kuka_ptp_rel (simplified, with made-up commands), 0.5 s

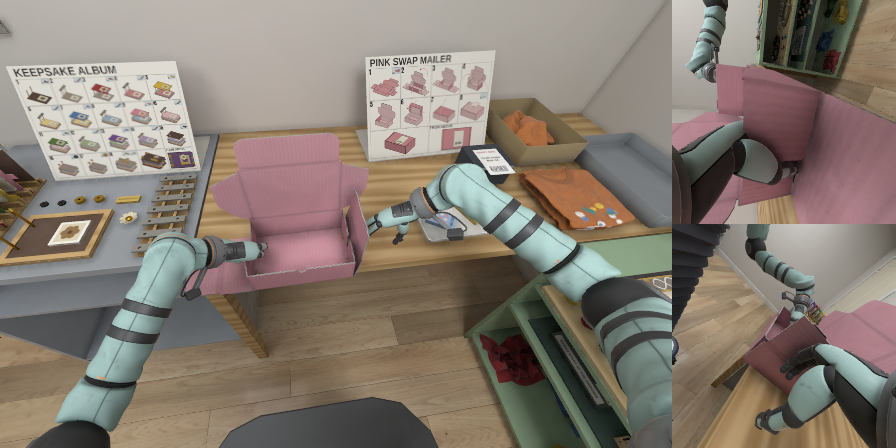R joints 39 50 -30 96 114 -79 -29, 483 -172 853, 4 14 -99, 13 98 15, 56, tips 13 4 105, 17 73 105, 3 72 105. L joints 24 21 -13 99 74 -73 -60, 524 121 796, 57 -7 -82, 0 100 -9, 0, tips 13 -35 104, 17 -44 104, 4 -44 105. Torso joints 231. Base. Head -8 43. Camera 145 -12 1349, 62 -10 -78, -14 -99 2

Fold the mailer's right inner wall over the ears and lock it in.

R: PTP_REL {A1 6.61, A2 -2.66, A3 -2.72, A4 -0.84, A5 -0.70, A6 -3.40, A7 -0.09}
R: GRIP(52.8)
R: SET_thumb({thumb_x 0.2, thumb_y 3.4, thumb_z 0.1})
R: SET_index({index_x 0.0, index_y -1.7, index_z 0.0})
R: SET_middle({middle_x 0.1, middle_y 1.0, middle_z 0.0})
L: PTP_REL {A1 -0.03, A2 0.01, A3 0.01, A4 0.06, A5 0.00, A6 -0.01, A7 0.01}
